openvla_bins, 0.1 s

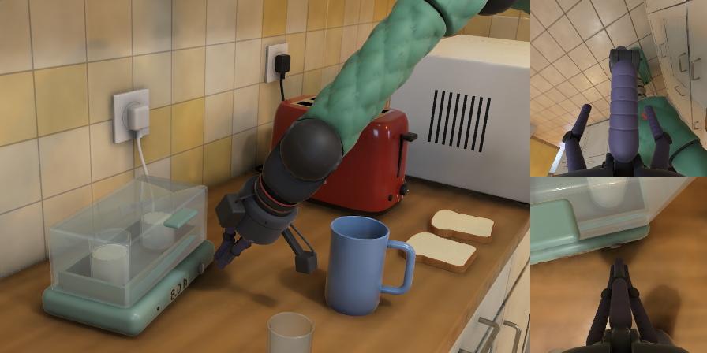R -60 120 938, -48 63 61, 10 -65 75, 2. L 479 108 577, -5 94 33, -84 -22 50, 102. Camera 1386, 5 -94 -33

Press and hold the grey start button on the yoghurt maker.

125 130 131 128 128 128 0 128 128 128 128 128 128 255
